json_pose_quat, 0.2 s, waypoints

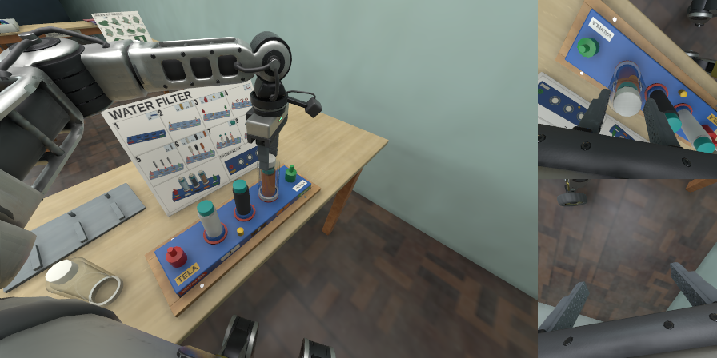R 329 -431 228, 1 0 -100, 100 9 1, 110. L 456 110 175, 0 0 -100, -99 13 0, 46. Base. Head 15 46. Camera 118 21 463, 67 18 -72, 26 -97 0
{"right": {"position": [0.329, -0.431, 0.228], "rotation": [0.001, 0.676, 0.737, 0.003], "gripper": 0.110}, "left": {"position": [0.456, 0.110, 0.175], "rotation": [0.001, -0.659, 0.752, 0.002], "gripper": 0.046}, "base": [0.000, 0.000, 0.000], "head": [0.259, 0.800]}

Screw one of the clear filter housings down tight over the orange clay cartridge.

{"right": {"rotation": [0.002, 0.674, 0.739, 0.001]}, "left": {"position": [0.457, 0.111, 0.176], "rotation": [0.002, -0.654, 0.756, 0.004], "gripper": 0.027}, "head": [0.258, 0.799]}
